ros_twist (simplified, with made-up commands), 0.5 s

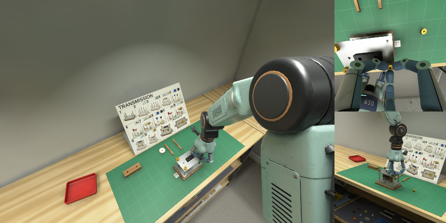R 422 -10 90, 0 0 -100, -13 -99 0, 10, tips 0 -13 132, 11 7 132, -12 6 132. Base. Camera 57 201 724, 75 -8 -66, -11 -99 0

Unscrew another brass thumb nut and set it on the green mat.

twist: {linear: {x: 0.001, y: 0.000, z: 0.001}, angular: {x: -0.01, y: -0.01, z: 2.25}}
gripper: {position: 0.000}
thumb: {thumb_x: 0.000, thumb_y: 0.000, thumb_z: 0.000}
index: {index_x: 0.002, index_y: -0.002, index_z: 0.002}
middle: {middle_x: 0.001, middle_y: 0.002, middle_z: 0.000}
cmd_vel: {linear: {x: 0.000, y: 0.000}, angular: {z: 0.000}}
